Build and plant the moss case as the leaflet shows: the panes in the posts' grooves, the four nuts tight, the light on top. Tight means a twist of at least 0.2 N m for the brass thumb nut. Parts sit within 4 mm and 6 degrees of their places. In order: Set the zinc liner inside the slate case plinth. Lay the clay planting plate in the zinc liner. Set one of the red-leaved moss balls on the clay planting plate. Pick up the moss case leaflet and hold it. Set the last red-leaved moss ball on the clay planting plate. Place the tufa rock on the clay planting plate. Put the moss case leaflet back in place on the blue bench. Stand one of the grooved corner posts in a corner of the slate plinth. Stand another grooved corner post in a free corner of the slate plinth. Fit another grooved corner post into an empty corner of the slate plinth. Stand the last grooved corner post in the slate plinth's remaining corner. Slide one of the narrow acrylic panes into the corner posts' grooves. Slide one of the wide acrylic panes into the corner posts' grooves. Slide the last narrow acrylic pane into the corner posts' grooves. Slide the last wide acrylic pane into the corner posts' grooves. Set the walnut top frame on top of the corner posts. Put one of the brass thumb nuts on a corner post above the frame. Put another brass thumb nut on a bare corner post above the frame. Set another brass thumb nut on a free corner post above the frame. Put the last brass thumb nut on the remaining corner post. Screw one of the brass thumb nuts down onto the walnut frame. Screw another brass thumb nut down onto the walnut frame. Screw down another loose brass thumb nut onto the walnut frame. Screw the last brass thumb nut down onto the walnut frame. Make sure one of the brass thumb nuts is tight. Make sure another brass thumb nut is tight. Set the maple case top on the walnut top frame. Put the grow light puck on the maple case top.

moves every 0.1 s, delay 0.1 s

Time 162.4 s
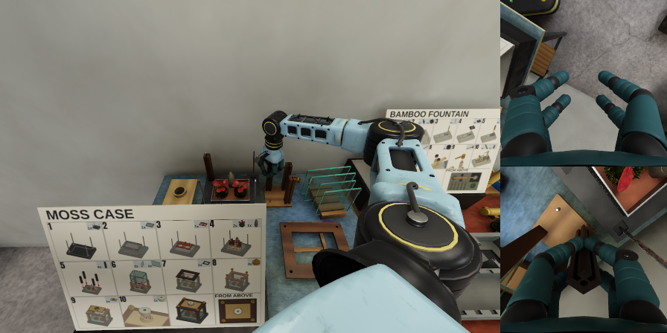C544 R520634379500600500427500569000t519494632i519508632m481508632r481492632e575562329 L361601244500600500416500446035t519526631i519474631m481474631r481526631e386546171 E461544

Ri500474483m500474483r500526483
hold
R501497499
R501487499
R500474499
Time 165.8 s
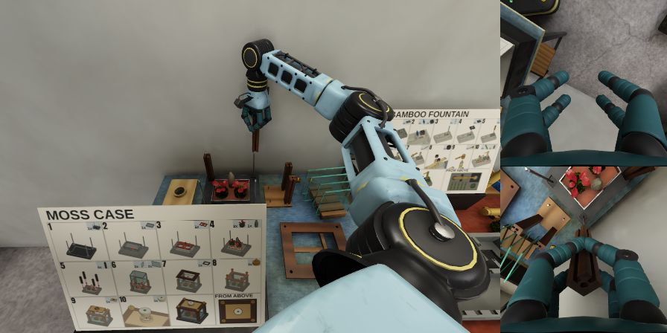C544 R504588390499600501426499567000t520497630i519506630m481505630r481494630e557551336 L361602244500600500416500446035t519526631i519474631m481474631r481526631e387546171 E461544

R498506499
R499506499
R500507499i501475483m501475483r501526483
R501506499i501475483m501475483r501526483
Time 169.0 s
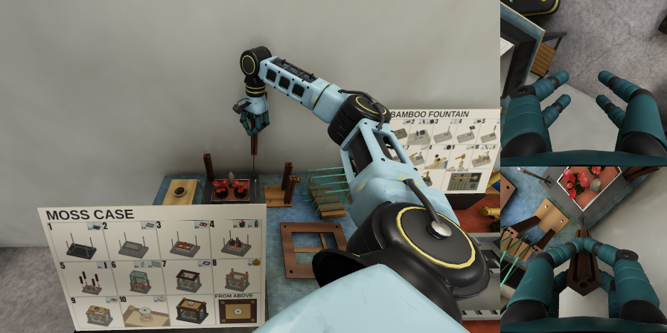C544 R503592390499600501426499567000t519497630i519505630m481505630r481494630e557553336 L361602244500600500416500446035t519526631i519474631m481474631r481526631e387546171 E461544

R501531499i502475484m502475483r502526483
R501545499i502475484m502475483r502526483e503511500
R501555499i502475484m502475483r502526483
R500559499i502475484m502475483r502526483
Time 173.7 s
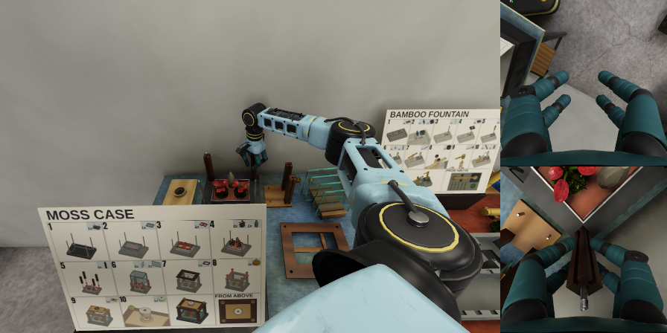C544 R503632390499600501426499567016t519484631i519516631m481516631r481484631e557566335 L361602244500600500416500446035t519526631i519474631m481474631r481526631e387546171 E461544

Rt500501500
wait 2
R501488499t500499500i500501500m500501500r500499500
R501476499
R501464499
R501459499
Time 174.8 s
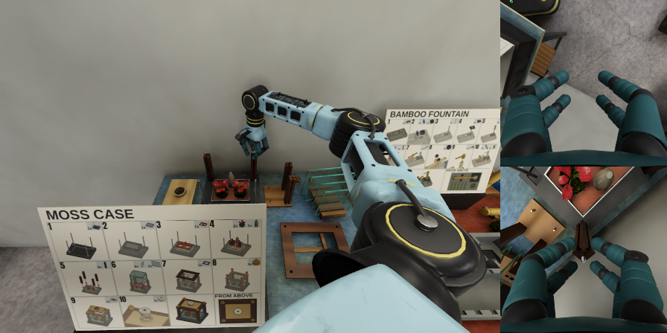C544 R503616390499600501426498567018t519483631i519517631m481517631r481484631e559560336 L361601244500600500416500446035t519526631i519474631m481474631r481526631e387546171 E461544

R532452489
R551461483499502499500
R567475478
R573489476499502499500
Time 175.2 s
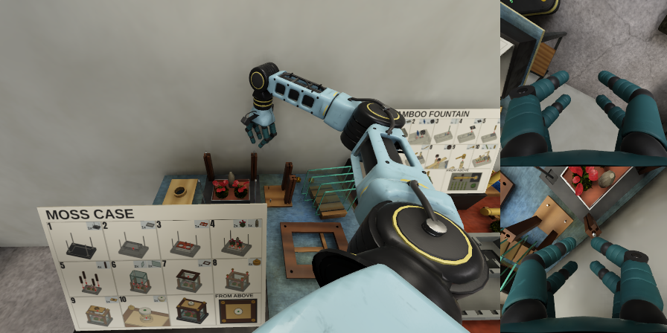C544 R511600388499600501426498568018t519483631i519517631m481517631r481484631e567555333 L362601244500600500416500446035t519526631i519474631m481474631r481526631e387546171 E461544

R568507478
R556523481
R537532487
R520533493
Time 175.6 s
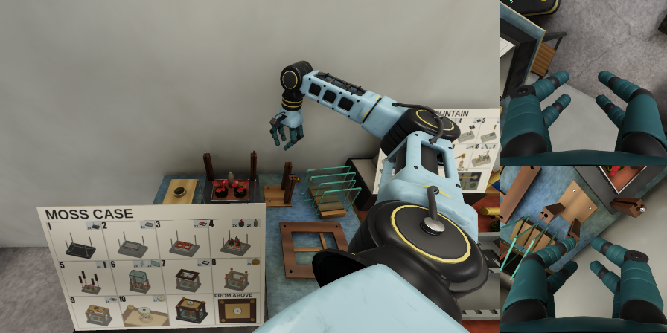C544 R532600381499600501428499569018t519483631i519517631m481517631r481484631e583554324 L361601244500600500416500446035t519526631i519474631m481474631r481526631e386546171 E461544

R508523497
hold
R501504499
hold
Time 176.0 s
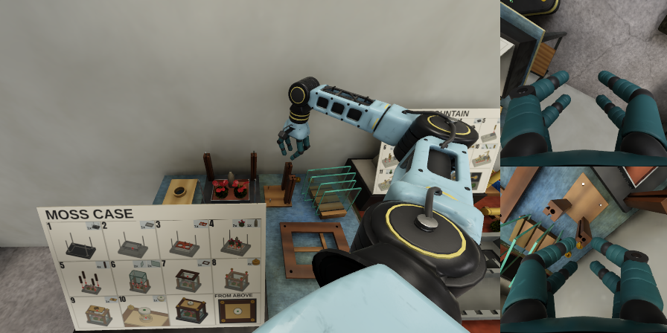C544 R537609380500600500428500569018t519483631i519517631m481517631r481484631e587555321 L361601244500600500416500446035t519526631i519474631m481474631r481526631e386546171 E461544

hold
hold
R500511499
R500524499
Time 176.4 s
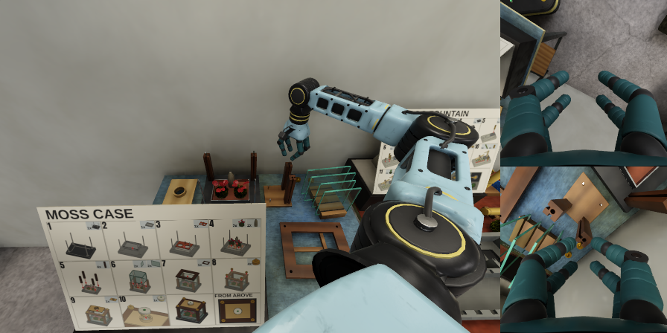C544 R537609380500600500428500569018t519483631i519517631m481517631r481484631e587555321 L361601244500600500416500446035t519526631i519474631m481474631r481526631e386546171 E461544

R500540499
R501548499
R501547499
R500540498500500500500
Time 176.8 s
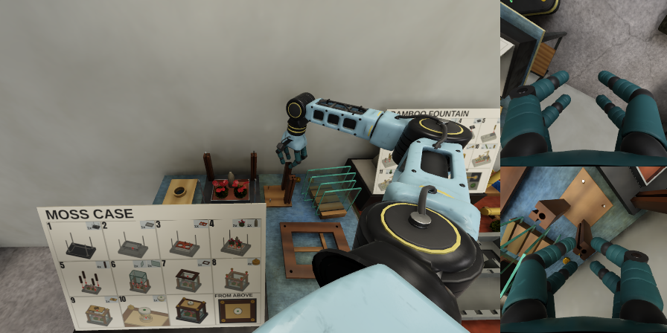C544 R537622380500600500428500569018t519483631i519517631m481517631r481484631e587557321 L361601244500600500416500446035t519526631i519474631m481474631r481526631e386546171 E461544

R500532498
R500525498
R501516499
hold
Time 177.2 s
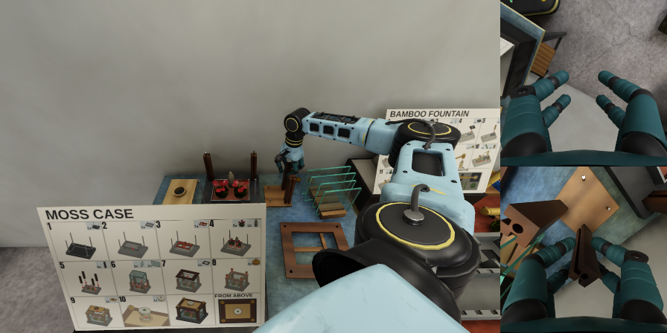C544 R537632379500600500428500569018t519483631i519517631m481517631r481484631e585559322 L361601244500600500416500446035t519526631i519474631m481474631r481526631e386546171 E461544

hold
R500500499
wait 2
Rt500506500i500494500m500494500r500506500
hold
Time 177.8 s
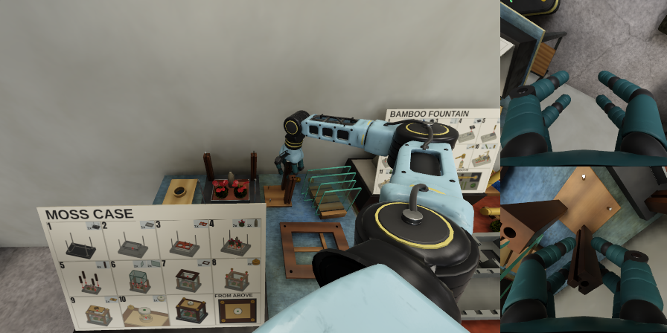C544 R537634379500600500428500569018t519483631i519517631m481517631r481484631e585559323 L361601244500600500416500446035t519526631i519474631m481474631r481526631e386546171 E461544

Rt500506500i500494500m500494500
Rt500506500i500494500m500494500r500506500
Rt500506500i500494500m500494500r500506500
Rt500505500i500494500m500494500r500506500
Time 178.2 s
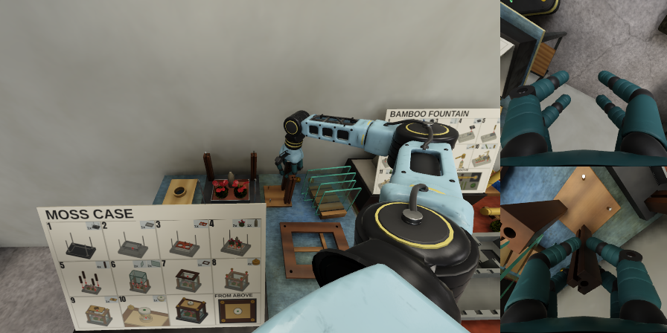C544 R537634379500600500428500569004t519491632i519510631m481510631r481490631e585559323 L361601244500600500416500446035t519526631i519474631m481474631r481526631e386546171 E461544

Rt500504498i500494497m500494497r500506497
Rt500510494i500484491m500483491r500516491
Rt500516490i500475484m500474484r500525484
Rt500517490i500474483m500474483r500526483
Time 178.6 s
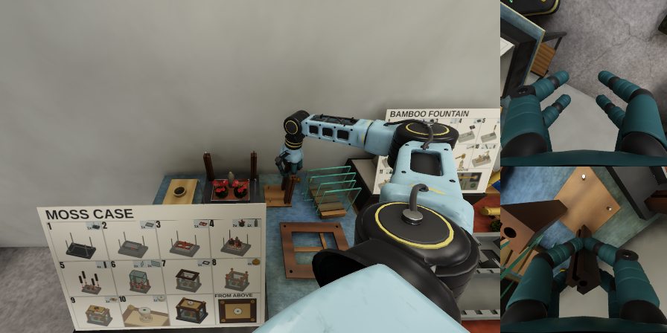C544 R537634379500600500428500569000t519494631i519507631m481507631r481493631e585559323 L361601244500600500416500446035t519526631i519474631m481474631r481526631e386546171 E461544

Rt499515491i500475484
hold
R501497499i500476485
R501487499t499514492
R499474499
R493459497500496500500
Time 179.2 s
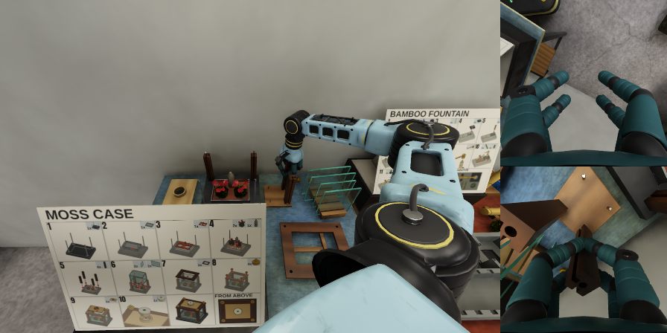C544 R537633379500600500428500569000t520496629i519505630m481505630r481494630e585559322 L361601244500600500416500446035t519526631i519474631m481474631r481526631e386546171 E461544

R484449494500491500500
R467448490500481500500e490492510
R450453486500473499500
R438459484500466499500
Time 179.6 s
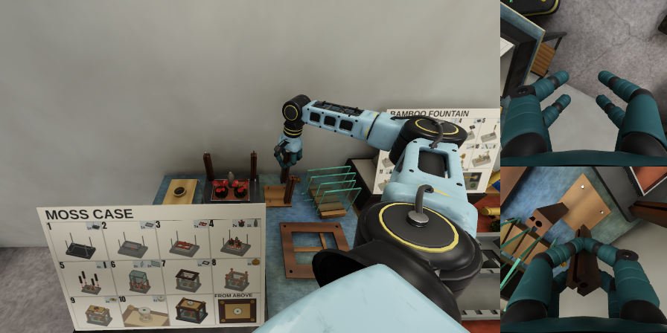C544 R532619378500600500422500563000t520496629i519505630m481505630r481494630e585557323 L361601244500600500416500446035t519526631i519474631m481474631r481526631e386546171 E461544

R433463483500463499500
R432464482500462500500
R432464481500461500500
R432463481500461500500e449491521 Le500499501
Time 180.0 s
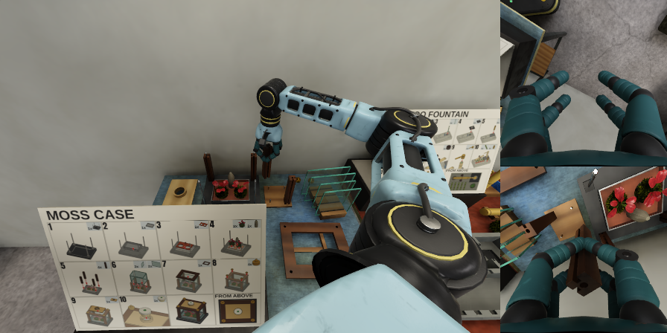C544 R512606373501600500404501528000t520496629i519505630m481505630r481494630e575556330 L361602244500600500416500446035t519526631i519474631m481474631r481526631e386546171 E461544

R432463481500461500500e446488518
R432463482500462500500
R432462482501462500500
R432462482501462500500
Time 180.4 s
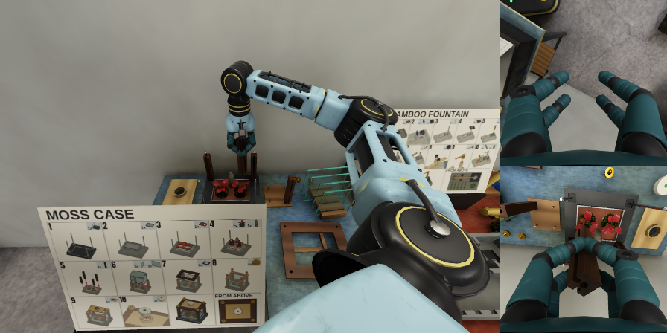C544 R490594368501600500401501484000t520496629i519505630m481505630r481494630e558553336 L361601244500600500416500446035t519526631i519474631m481474631r481526631e387546171 E461544

R433463482501462500500
R435472482500463500500
R440484483500466501500
R457502487501476501500
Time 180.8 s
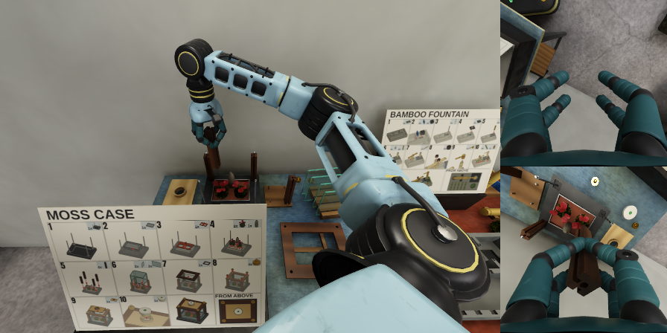C544 R467583362501600501417501444000t520496629i519505630m481505630r481494630e537548337 L361602244500600500416500446035t519526631i519474631m481474631r481526631e387546171 E461544

R476517492501486501500t498513493i501476485m501475484e479503497
R492519497
hold
hold
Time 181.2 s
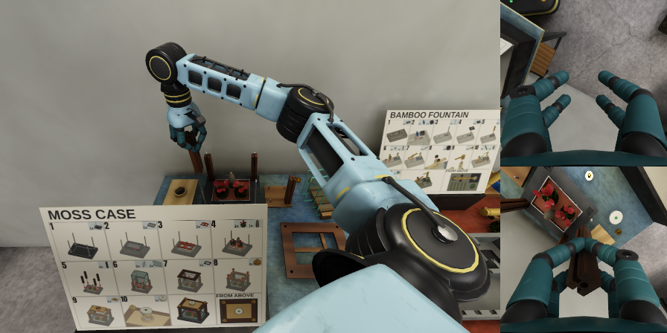C544 R456586359501600501431501428000t519496629i519505630m481505630r481494630e528548336 L362602244500600500416500446035t519526631i519474631m481474631r481526631e387546171 E461544

hold
hold
hold
R501500500
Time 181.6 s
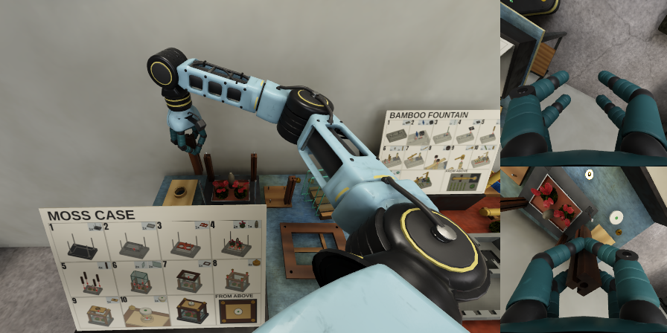C544 R456587359500600501431501427000t519496630i519505630m481505630r481494630e528549336 L362602244500600500416500446035t519526631i519474631m481474631r481526631e387546171 E461544

hold
R502500497
R502501495
R502501493500499501500i501476484m501475483r501525483
R502501492
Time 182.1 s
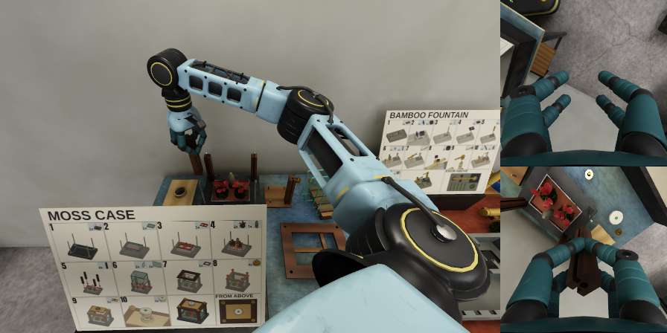C544 R456588359500600501431501428000t519496630i519505630m481505630r481494630e528549336 L362602244500600500416500446035t519526631i519474631m481474631r481526631e387546171 E461544

R502501492
R502501492
R502501492499500500500i501476485m501475483r501526483
R502501492
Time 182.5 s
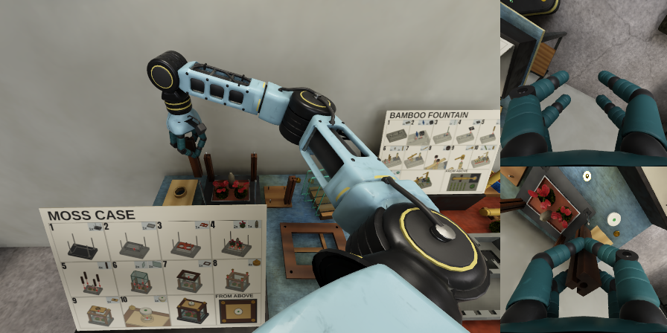C544 R456588356499600502432501427000t519496630i519505630m481505630r481494630e529550336 L362602244500600500416500446035t519526631i519474631m481474631r481526631e387546171 E461544

R503501492
R503502492499499501500
R503503493
R502504494
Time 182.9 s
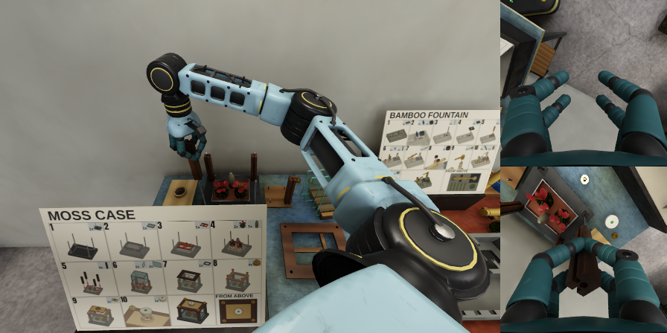C544 R456589354499600501432500427000t519496630i519505630m481505630r481494630e530550337 L362602244500600500416500446035t519526631i519474631m481474631r481526631e387546171 E461544

R502505495
R501506497
R501507498
R501507499
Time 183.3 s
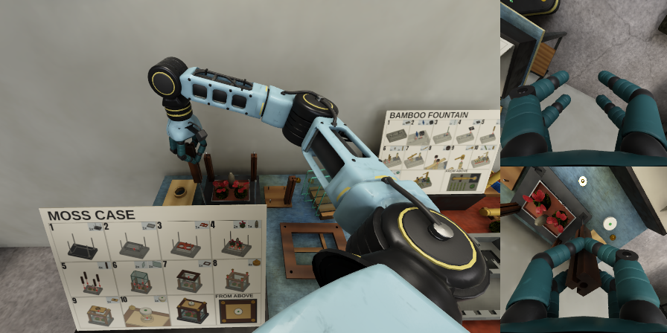C544 R456590352499600500432499426000t519496630i519505630m481505630r481494630e531551337 L362602244500600500416500446035t519526631i519474631m481474631r481526631e387546171 E461544

R501506500i501476485m501475483r501526483
R502504500i501476485m501475483r501526483
Ri501476485m501475483r501526483
Ri501476485m501475483r501526483
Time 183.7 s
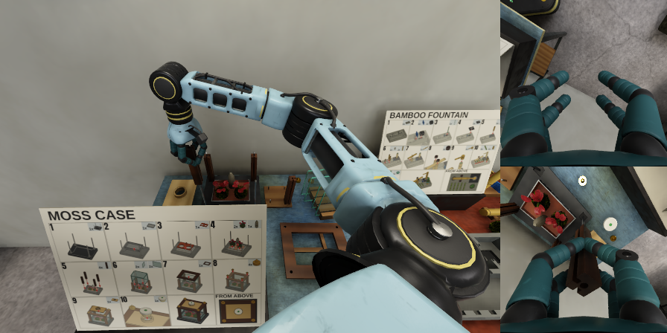C544 R456592352499600500432499426000t519496630i519505630m481505630r481494630e531552337 L362602244500600500416500446035t519526631i519474631m481474631r481526631e387546171 E461544

Ri501476485m501475483r501526483
Ri501476485m501475483r501526483
Rt498513494i501476485m501475483r501526483
R500501501i501476485m501475483r501526483
R499500501i501477485m501475483r501526483
R499499502i501477485m501475483r501526483
